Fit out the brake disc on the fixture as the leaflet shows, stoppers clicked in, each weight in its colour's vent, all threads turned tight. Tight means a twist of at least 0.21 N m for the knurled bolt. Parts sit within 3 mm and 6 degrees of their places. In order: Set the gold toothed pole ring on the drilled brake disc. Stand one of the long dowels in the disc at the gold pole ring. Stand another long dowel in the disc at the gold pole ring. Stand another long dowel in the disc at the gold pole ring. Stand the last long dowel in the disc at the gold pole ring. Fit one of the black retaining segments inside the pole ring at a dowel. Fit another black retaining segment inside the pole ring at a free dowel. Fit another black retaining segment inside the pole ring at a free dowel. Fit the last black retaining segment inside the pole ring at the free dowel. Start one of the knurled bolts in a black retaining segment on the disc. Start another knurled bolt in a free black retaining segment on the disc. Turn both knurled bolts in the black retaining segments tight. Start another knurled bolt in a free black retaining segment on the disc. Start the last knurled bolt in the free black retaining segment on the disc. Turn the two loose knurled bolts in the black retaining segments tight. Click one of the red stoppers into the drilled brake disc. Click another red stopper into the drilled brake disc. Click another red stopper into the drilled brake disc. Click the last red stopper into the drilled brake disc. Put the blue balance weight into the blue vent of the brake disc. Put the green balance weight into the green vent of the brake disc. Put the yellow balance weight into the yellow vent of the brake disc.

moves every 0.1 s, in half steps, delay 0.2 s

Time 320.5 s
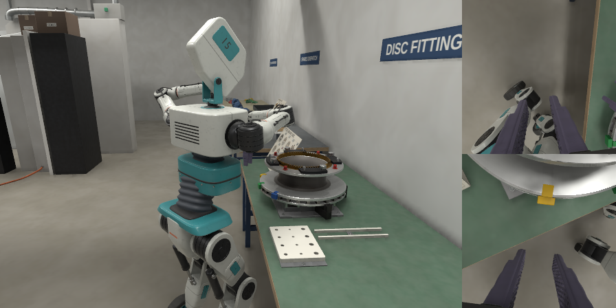C516 R519630636500600500451500413041e556553572 L471593637500600500597500524032e401538661

done
